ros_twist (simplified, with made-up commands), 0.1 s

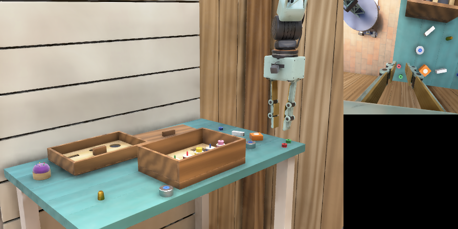R 55 -788 99, 2 1 -100, 66 -75 0, 36. Base. Camera 442 604 484, 1 -97 -24, -100 0 -2

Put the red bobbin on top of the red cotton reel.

twist: {linear: {x: -0.048, y: -0.027, z: -0.059}, angular: {x: 0.00, y: 0.00, z: 0.00}}
gripper: {position: 0.036}
cmd_vel: {linear: {x: 0.000, y: 0.000}, angular: {z: 0.00}}
